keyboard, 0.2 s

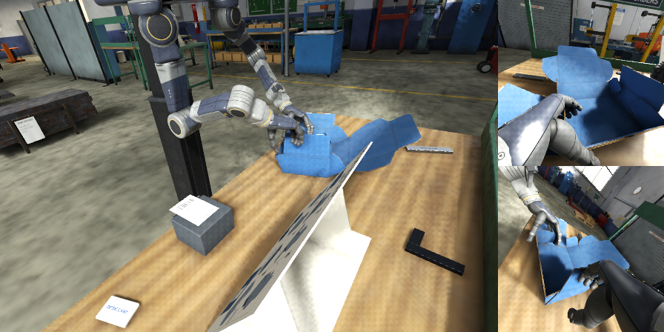R 88 393 748, 17 98 8, 87 -19 46, 52, tips 15 13 125, 21 80 126, 4 81 125, -13 81 122, -28 83 109. L 161 462 959, -17 71 -68, -95 7 30, 88, tips 15 9 124, 21 -96 126, 4 -92 125, -12 -93 121, -27 -92 108. Base. Camera 521, -4 53 85, 100 8 0

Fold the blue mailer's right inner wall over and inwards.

R> d9 f5 w11 i1 q10 l1 index 0 0 -1 L> x1
